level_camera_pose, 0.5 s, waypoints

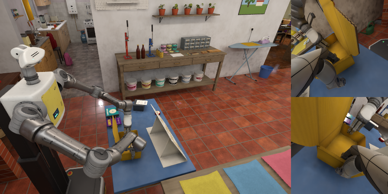R -95 1014 753, -10 97 -21, -20 19 96, 4, tips 18 48 133, 25 68 136, 7 69 135, -11 68 130. L -167 987 1001, -8 99 8, -16 -9 98, 46, tips 14 -24 134, 26 -87 136, 6 -87 137, -11 -33 91. Base. Camera 1821, 0 54 84, 100 0 0
R476754438490597479480519596004t500500500i500500500m500500500r500500500 L458747500492599508484491598046t500500500i500500500m500500500r500500500 B500500500

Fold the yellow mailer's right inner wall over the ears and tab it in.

R477754437490597478481520596000t500525488i497479492m499490496r500496499 L458750501491599514484485598031i499510499m500511499
